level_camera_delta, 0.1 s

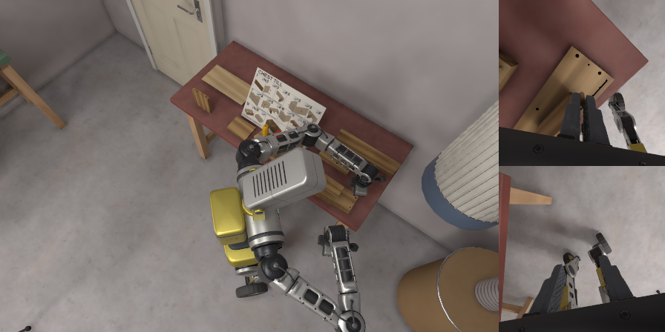R 291 1369 286, 0 100 0, -16 0 -99, 45. L 466 1440 556, -1 100 1, -19 0 -98, 6. Base. Camera 1580, -2 90 43, 100 2 0

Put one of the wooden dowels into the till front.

R500500500 L505543471499492499494 B500500500
